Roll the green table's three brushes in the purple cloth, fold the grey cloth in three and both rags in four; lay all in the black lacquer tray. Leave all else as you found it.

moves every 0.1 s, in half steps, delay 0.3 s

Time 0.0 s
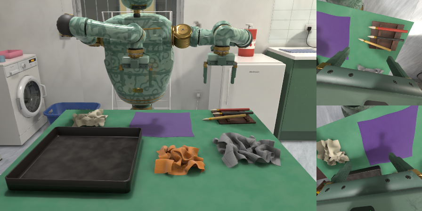C521 R473573508500600499600500494110e401510519 L564572514501600500600499493110e605529571

hold
B500503500
B499510500
L502500502 B497520500
B496528500
R505498503 B495535499
B495540499
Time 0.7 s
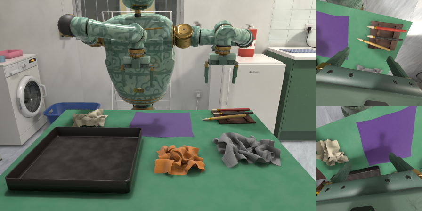C521 R475573508501600499600499494110e403510519 L567572514501600500600499493110e608529571

B494543499
B494541500
B495538500
B496533500
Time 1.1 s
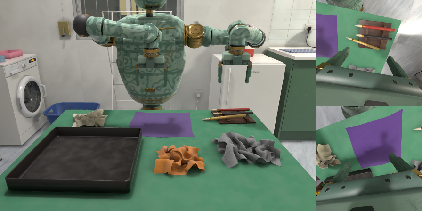C521 R492573509500600499600500494110e418510520 L583572515501600500600499493110e623529572

B497525500
B498516500
hold
hold
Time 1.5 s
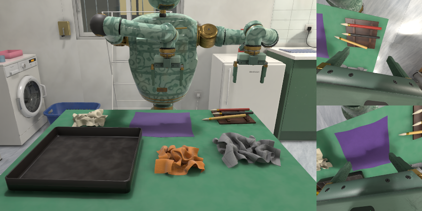C521 R508573510500600499600500494110e435510521 L600572516500600500600500493110e639529573

hold
hold
hold
hold
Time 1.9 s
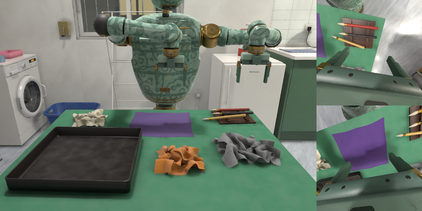C521 R510573510500600499600500494110e439510521 L602572516501600500600499493110e643529574

hold
hold
R502500502
R505500505503502495500
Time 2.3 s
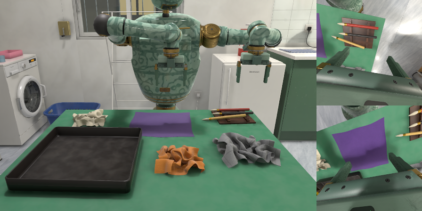C521 R510573510500600499600500494110e439510521 L602572516501600500600499493110e643529574

R508500511507504493500e492504499
R513498516510506488500e496498501
R520496519514508485500e494500501
R525496524517510481500e488508500
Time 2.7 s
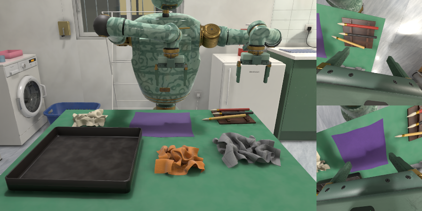C521 R511573511502600501600498493110e439510521 L602572516501600500600499493110e643529574

R529494527521512478500e484514499
R533488529524516473500e482512499
R540480530527520471500e480508501
R546470531531524468500e480510501
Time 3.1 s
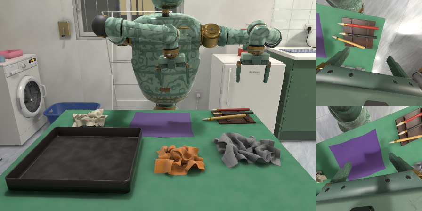C521 R516572516515598512598487485110e437511521 L602572516501600500600499493110e643529574

R549462526535528466500e476518500
R550454520540534463500e476520500
R553440511544540460500e472518503
R551428501548544459500e468514506
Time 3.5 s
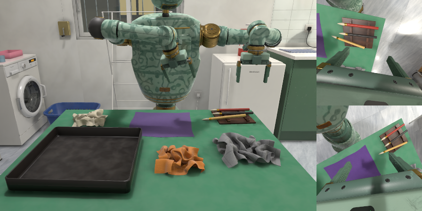C521 R525567522539588527589471465110e433513521 L602572516501600500600499493110e643529574

R546422484552548458500e468518506
R540418464556554460500e467522506
R529416444562558461500e467526506
R515416424564562462500e465526508
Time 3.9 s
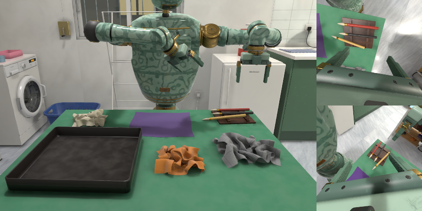C521 R536554523571560536563466430110e428516522 L602572516501600500600499493110e643529574

R500426405569566464500e465524510
R482440385573568465500e467524510
R461460371576570468500e464526512
R442484364576572472500
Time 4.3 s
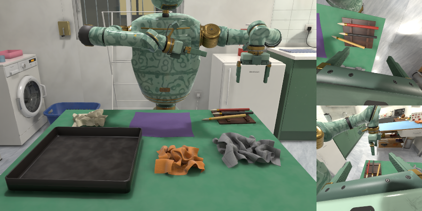C521 R542535510596523517518495402110e421520523 L602572516501600500600499493110e643529574

R422504366571576475500
R403522375562576481500e462522517
R394532395551572491500e466518516
R392540415546570498500e472506515
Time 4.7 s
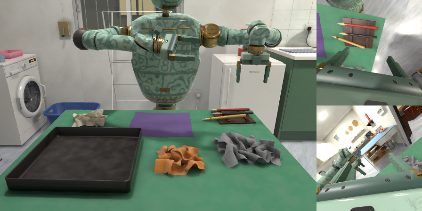C521 R532529481595504470473551419110e414524526 L602572516501600500600499493110e643529574

R392538438541566503500e476494514
R391540458540560509500e482490511
R392542476539556512500e487488508
R395540490537554514500e487486508
